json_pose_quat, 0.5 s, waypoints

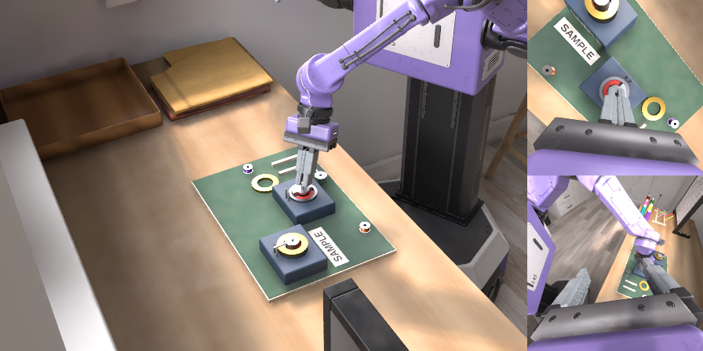R 384 -154 343, 18 84 -51, 95 -2 30, 94. L 611 22 73, 38 5 -92, 17 -99 1, 4. Camera 1571 716 1025, -60 -50 -62, -60 80 -6
{"right": {"position": [0.384, -0.154, 0.343], "rotation": [0.236, -0.570, -0.658, -0.433], "gripper": 0.094}, "left": {"position": [0.611, 0.022, 0.073], "rotation": [0.011, -0.977, -0.084, -0.194], "gripper": 0.004}}

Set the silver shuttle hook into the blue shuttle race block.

{"right": {"position": [0.383, -0.154, 0.343]}, "left": {"position": [0.611, 0.022, 0.065], "gripper": 0.000}}
